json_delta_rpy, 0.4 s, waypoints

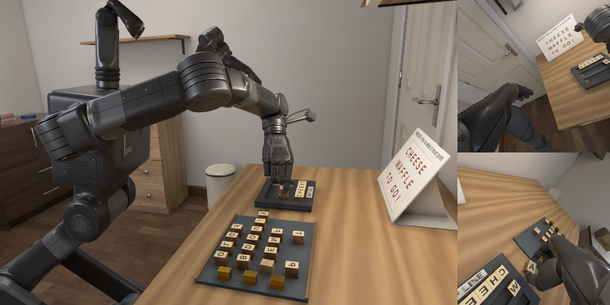R 530 -56 75, 0 0 -100, 12 -99 0, 11, tips 15 28 124, 15 63 126, 7 44 66, -10 42 58, -22 41 53. L 390 320 282, 0 0 -100, -100 0 0, 96, tips 15 12 123, 21 -106 124, 4 -106 125, -13 -107 122, -28 -104 102. Base. Camera 508 -850 406, -14 95 -28, 99 14 -5

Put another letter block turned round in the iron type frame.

{"right": {"position": {"x": 2.8, "y": 39.5, "z": -1.5}, "rotation": {"roll": -0.1, "pitch": 0.0, "yaw": 49.7}, "grip": 0.00, "thumb": {"thumb_x": 0.5, "thumb_y": 5.9, "thumb_z": -1.0}, "index": {"index_x": 0.7, "index_y": -4.7, "index_z": -1.6}, "middle": {"middle_x": 0.0, "middle_y": 0.0, "middle_z": 2.1}, "ring": {"ring_x": -0.3, "ring_y": -0.9, "ring_z": 1.9}, "little": {"little_x": 1.0, "little_y": -0.9, "little_z": 1.4}}, "left": {"position": {"x": -0.1, "y": -0.6, "z": 0.6}, "rotation": {"roll": 0.1, "pitch": -0.1, "yaw": 0.0}}, "base": {"forward": 0.1, "left": 0.4, "turn_left": 0.0}}
